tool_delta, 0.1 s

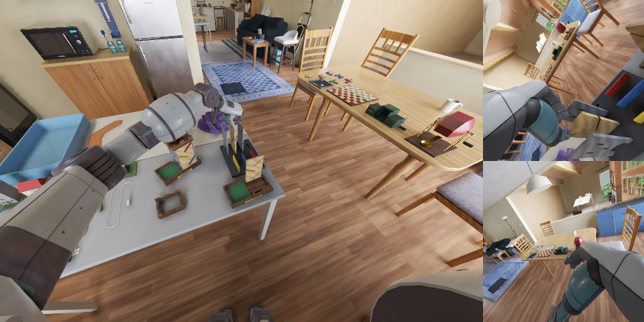R 570 124 255, -37 61 70, 90 5 43, 119, tips 21 -14 152, 30 130 154, 6 130 155. L -50 511 738, -11 90 42, -94 4 -33, 17, tips 21 -40 153, 30 -77 155, 6 -77 154. Base. Head -4 48. Camera 731, 0 75 66, 100 0 0

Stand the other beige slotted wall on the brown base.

R500500500 L501500500500500500499t499500500i500499500m500499500 B500500500
